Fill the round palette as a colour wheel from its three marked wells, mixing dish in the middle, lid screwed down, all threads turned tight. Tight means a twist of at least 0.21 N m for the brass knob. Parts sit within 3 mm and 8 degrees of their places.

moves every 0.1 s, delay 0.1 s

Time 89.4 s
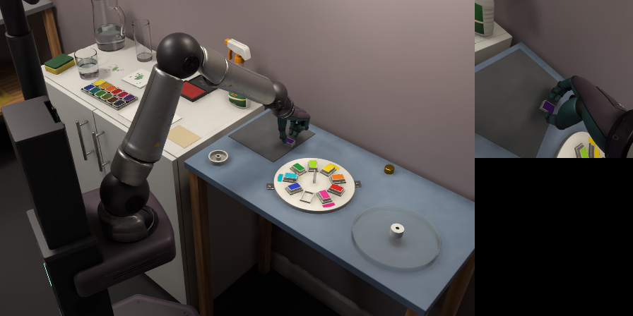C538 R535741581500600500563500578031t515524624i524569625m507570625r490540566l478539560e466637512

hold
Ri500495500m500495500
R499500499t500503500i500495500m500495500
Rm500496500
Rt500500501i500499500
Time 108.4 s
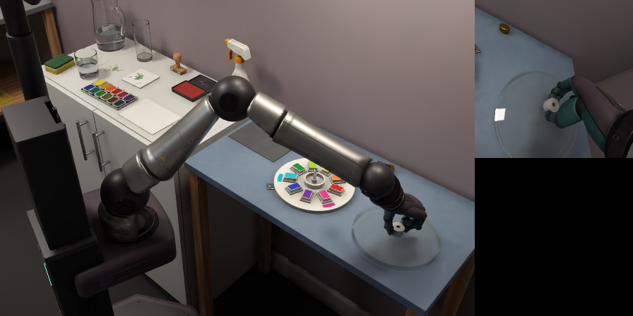C538 R594735481500600500591500540024t516528624i524567625m506567624r490540563l479539557e492652497

R486453513t501516496i498490498m499491498
R477463525t501518495m499490497r500500497l500500498
R466477539t501519494i498490497r500500497l500500498e464474522
R458489547t501518495i499491497m500492497l500500498e458473524
R453495553t501515495i499492497m500493497r500501498l500501498e454474523
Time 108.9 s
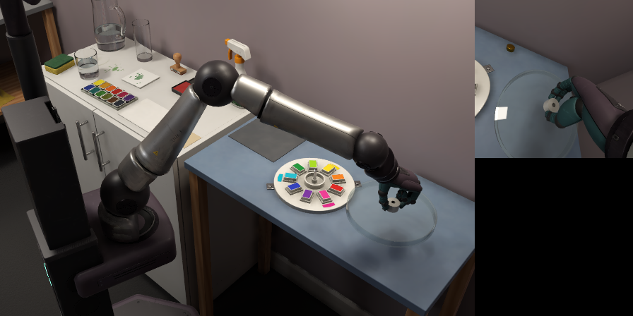C538 R586720490500600500592500540024t515527624i523566625m505566625r490540559l479540553e480642503

R451498555t501514496i499493498r500501498e452475518
R450499555t501513496m500494497l500501499e452478515
R450499555t501515496r500501499l500501499e453480512
R450499554t501516496i499492498m500493498e454483509
R452500553t501518495i499490497m500491497r499501499l500501499
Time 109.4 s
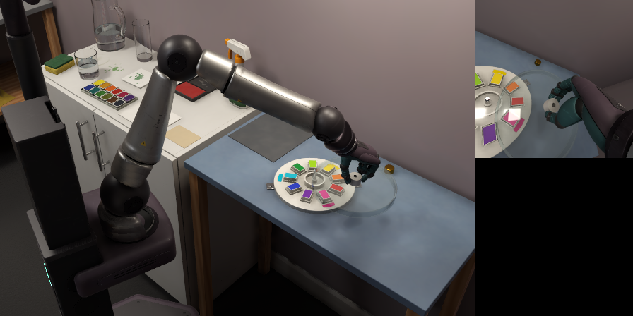C538 R566720513500600500592500540024t515527624i524566625m506566624r490541557l478541551e459633510

R456503549r499501499
R462507542r499501499
R473512530t501517495
R483516518
R492513508
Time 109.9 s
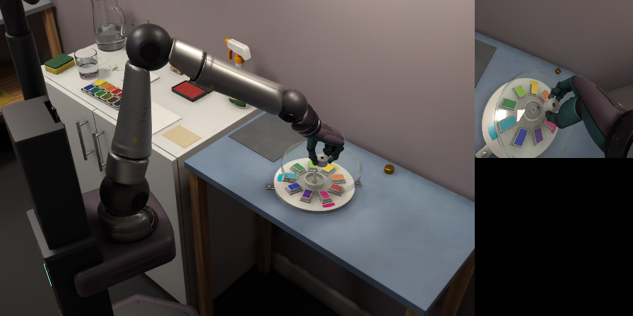C538 R550723531500600500592500540023t515527624i524566625m506566625r489542556l478542551e448630511

Rt502516496i498491498m500492497r500501500
hold
R499500499
Rt501515496i499492498
Rt501514496m501493498
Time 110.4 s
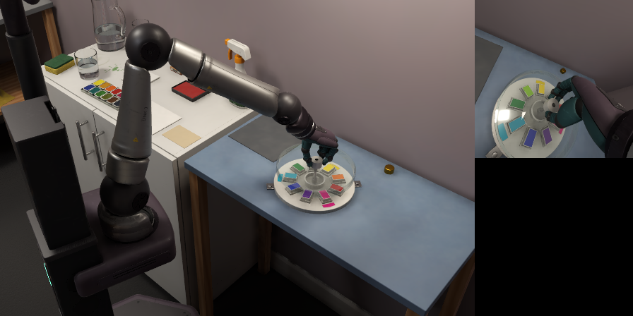C538 R549726533500600500592500540024t515527624i524566625m506566625r490543556l478542551e449630511

Ri499493498m501494498
Rt501513497
R500499498
Rt501512497
Ri499494498
